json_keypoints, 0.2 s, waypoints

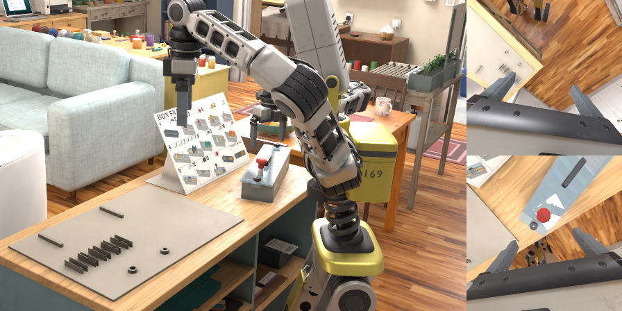R 161 -444 219, 1 0 -100, -81 -59 -1, 110. L 392 242 511, 0 0 -100, 0 100 0, 110. Base. Camera 303 1457 878, -1 -94 -35, -100 0 5
{"right": {"points": [160.3, -444.2, 338.8, 213.5, -405.2, 219.3, 108.6, -482.1, 218.3]}, "left": {"points": [391.6, 241.9, 631.4, 392.1, 307.2, 511.6, 391.4, 177.2, 511.3]}, "base": [0.0, 0.0, 0.000]}

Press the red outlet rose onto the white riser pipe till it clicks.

{"done": true}
